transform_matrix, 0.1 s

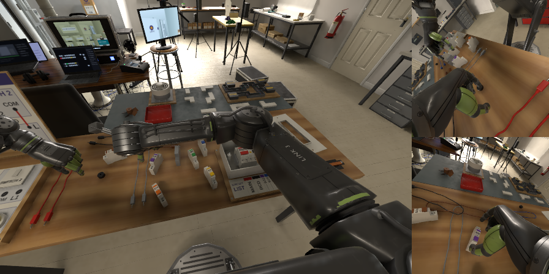R 478 153 122, 9 24 -97, 93 -37 -1, 43, tips 15 7 124, 15 87 126, 6 43 74, -10 40 66, -21 39 59. L 457 430 75, 0 1 -100, 25 97 1, 28, tips 15 -17 124, 15 -77 125, 6 -44 74, -10 -40 66, -21 -39 60. Camera 103 -9 562, 68 -11 -73, -16 -99 0
right matrix: 0.359 0.929 0.085 0.478 0.896 -0.369 0.245 0.153 0.259 -0.011 -0.966 0.122; gripper: 0.043; thumb: 0.015 0.007 0.124; index: 0.015 0.087 0.126; middle: 0.006 0.043 0.074; ring: -0.010 0.040 0.066; little: -0.021 0.039 0.059
left matrix: -0.968 0.250 0.002 0.457 0.250 0.968 0.006 0.430 0.000 0.006 -1.000 0.075; gripper: 0.028; thumb: 0.015 -0.017 0.124; index: 0.015 -0.077 0.125; middle: 0.006 -0.044 0.074; ring: -0.010 -0.040 0.066; little: -0.021 -0.039 0.060

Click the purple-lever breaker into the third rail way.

right matrix: 0.360 0.929 0.083 0.479 0.899 -0.369 0.235 0.148 0.249 -0.010 -0.968 0.108; gripper: 0.036; thumb: 0.015 0.012 0.124; index: 0.015 0.083 0.126; middle: 0.006 0.043 0.073
left matrix: -0.968 0.250 0.001 0.457 0.250 0.968 0.006 0.430 0.000 0.006 -1.000 0.075; gripper: 0.029; middle: 0.006 -0.044 0.075; ring: -0.010 -0.041 0.066
